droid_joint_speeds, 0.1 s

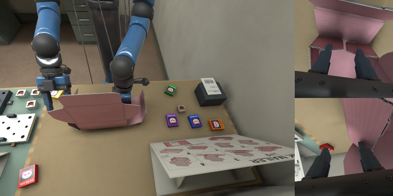R joints -13 -12 106 -9 -56 15, 485 -156 131, 62 0 -79, 0 100 0, 60. L joints -18 6 85 0 -91 -72, 457 95 79, 1 0 -100, 100 1 1, 49. Torso joints 824. Base. Camera 790 111 623, -55 14 -83, 12 99 8

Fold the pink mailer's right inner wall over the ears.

[-0.44, 0.11, -0.23, -0.32, 0.03, 0.54, 0.37, 0.00, 0.00, 0.00, 0.00, 0.00, 0.00, 0.47, 0.000, 0.000, 0.000, 0.00]
